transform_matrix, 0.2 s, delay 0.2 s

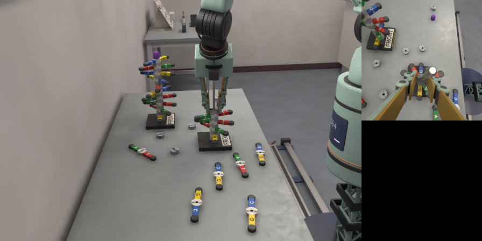R 565 -61 152, -3 -37 -93, -100 9 0, 29. Camera 679 1141 645, 1 -91 -41, -100 1 -4
matrix: -0.083 -0.996 -0.033 0.565 -0.923 0.089 -0.375 -0.061 0.376 -0.001 -0.927 0.152; gripper: 0.029

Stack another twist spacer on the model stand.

matrix: -0.083 -0.996 -0.033 0.565 -0.923 0.089 -0.374 -0.061 0.376 0.000 -0.927 0.152; gripper: 0.050
